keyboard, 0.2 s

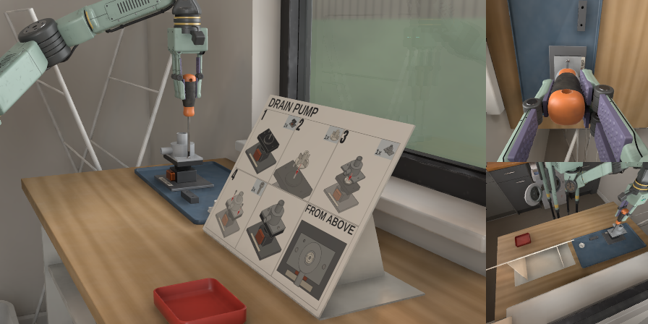R -130 157 1479, 0 100 0, -91 0 -42, 31. Base. Camera 403, 0 22 98, 100 0 0

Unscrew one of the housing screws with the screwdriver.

> w1 q25 x30
